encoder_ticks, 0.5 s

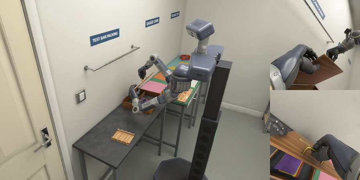R joints 1 38 0 95 3 -100 -3, 555 -196 1083, -7 0 -100, 100 6 -7, 0, tips 15 40 123, 21 50 124, 4 49 123, -12 49 122, -28 54 110. L joints -54 44 106 55 70 -90 -72, 533 -60 1054, 17 -98 9, -75 -19 -64, 21, tips 15 -29 124, 21 -65 125, 4 -65 126, -13 -66 121, -28 -67 109. Torso joints 708. Base. Camera -185 1228 1831, 44 -76 -48, -86 -50 1
2062,2479,2043,3131,2080,912,2012,0,15,40,123,21,50,124,4,49,123,-12,49,122,-28,54,110,1430,2548,3258,2669,2845,1029,1233,21,15,-29,124,21,-65,125,4,-65,126,-13,-66,121,-28,-67,109,708,0,0,2048

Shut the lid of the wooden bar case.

2062,2476,2044,3132,2076,916,2017,0,17,57,116,20,43,121,4,47,122,-12,46,120,-27,51,109,1460,2523,3248,2711,2848,993,1291,25,15,-27,124,21,-67,126,4,-67,126,-13,-68,121,-28,-68,109,708,0,0,2048
